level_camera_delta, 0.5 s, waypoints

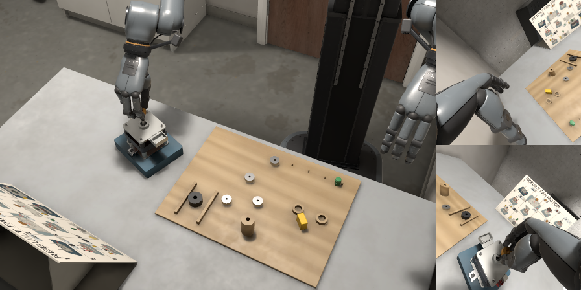R -219 877 849, 1 100 -3, -35 -3 -94, 15, tips 16 32 123, 25 64 125, 6 62 124, -14 42 56. L 332 722 625, 0 100 0, 56 0 83, 96, tips 17 13 122, 29 -106 123, 6 -107 125, -18 -107 121. Base. Camera 1038, -3 77 64, 100 3 0

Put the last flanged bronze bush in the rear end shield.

R500502500500500500485t502512497i500493498m500495499r500500500 L501500500500500500500 B500500500
